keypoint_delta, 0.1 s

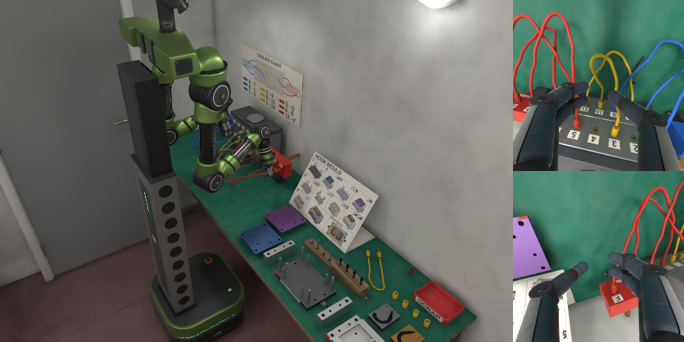R 30 1148 1621, -9 95 29, -52 -30 80, 29, tips 0 -24 145, 12 22 147, -12 22 146. L -180 1117 1950, 15 99 -8, -53 15 83, 28, tips 0 23 145, 12 -22 147, -12 -22 146. Base. Camera 2150, 0 57 82, 100 1 0

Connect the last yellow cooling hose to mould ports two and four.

R499500500499499504503501497t500500500i500500500m500500500 L500500500502499497497501504t500500500i500500500m500500500 B500499500
